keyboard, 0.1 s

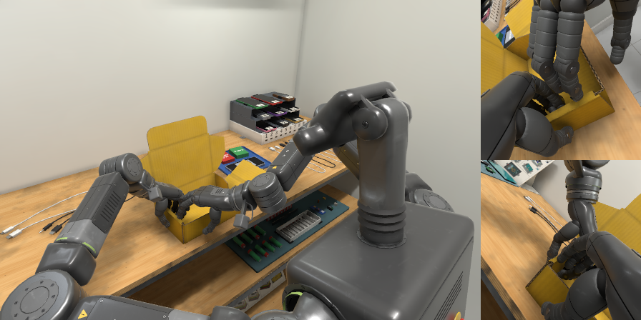R -106 497 585, -43 89 14, -84 -46 29, 59, tips 15 10 124, 20 85 126, 4 83 125, -13 83 122, -27 86 109. L -175 529 625, 0 100 -1, -68 -1 -73, 17, tips 15 -32 123, 21 -63 124, 4 -65 124, -13 -65 121, -27 -64 109. Base. Camera 1384, 1 47 88, 100 -3 0

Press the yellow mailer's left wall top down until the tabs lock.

R> x15 index 1 -1 0 L> x3 thumb 0 -3 0 index 0 2 0
